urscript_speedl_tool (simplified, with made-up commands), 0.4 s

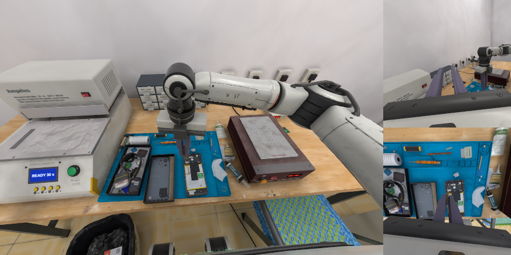R -25 383 253, 0 100 0, 99 0 -11, 9. L -370 122 195, 62 -1 79, 79 0 -62, 24. Base. Head -5 46. Camera 477, 0 72 70, 100 0 0

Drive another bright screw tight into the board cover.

right: speedl(in_tool([0.002, 0.003, 0.000, -0.01, -0.01, -2.23]), a=5)
right: rq_move(255)
left: speedl(in_tool([0.000, 0.000, 0.000, 0.00, 0.00, 0.00]), a=5)
left: rq_move(207)
set_base([0.000, 0.000, 0.000])
set_head([0.00, 0.00])
